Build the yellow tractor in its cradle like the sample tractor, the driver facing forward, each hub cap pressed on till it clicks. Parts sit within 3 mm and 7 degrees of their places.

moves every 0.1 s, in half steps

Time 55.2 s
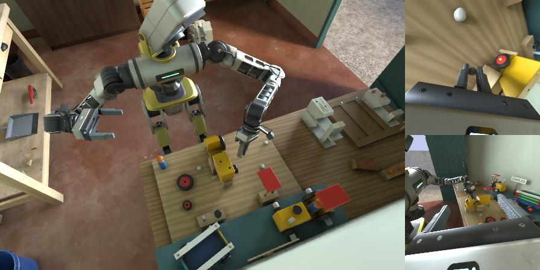C558 R422655362600507499501479402110e350704409 L534718358473588460440452435018e580687443

L475492529534452563500e505496526
L480490532538452562500
L482488536540454560500
L482486536542458559500
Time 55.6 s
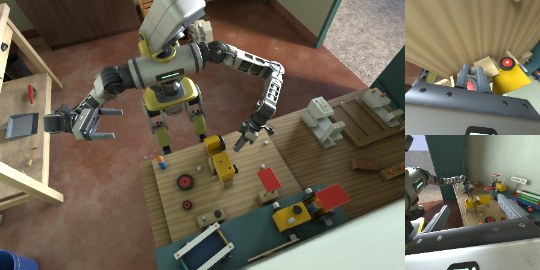C558 R422655362600507499501479402110e350704409 L529716365447579469492459409018e581686450

L484486534542462559500
L484486532541466555500
L480486524532474543500
L476490515524482530500
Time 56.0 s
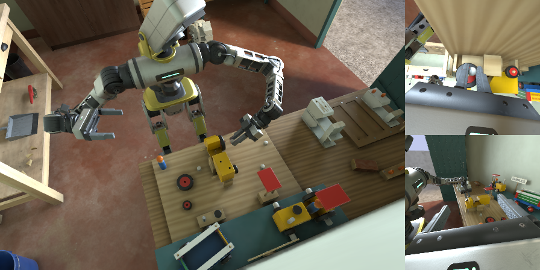C558 R422655362600507499501479402110e350704409 L526713372426562474527491404018e581684457

L479494506514490518500
L486498501505496507500
L491500498
hold
